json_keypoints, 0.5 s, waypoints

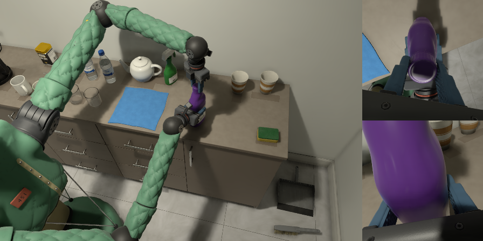R 647 585 121, 31 89 -35, 94 -33 1, 61. L 646 585 259, 1 -1 -100, 79 -61 2, 38. Camera 825 -212 1123, -19 56 -80, 97 25 -5
{"right": {"points": [610.2, 479.1, 162.1, 609.2, 598.7, 120.3, 685.7, 572.1, 121.0]}, "left": {"points": [645.3, 587.2, 379.1, 669.3, 567.7, 259.5, 623.3, 603.1, 258.7]}}

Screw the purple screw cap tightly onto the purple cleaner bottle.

{"right": {"points": [610.6, 478.5, 162.2, 590.5, 604.1, 120.2, 703.3, 566.0, 121.1]}, "left": {"points": [645.9, 586.6, 381.6, 664.4, 570.9, 261.6, 626.3, 600.8, 261.6]}}
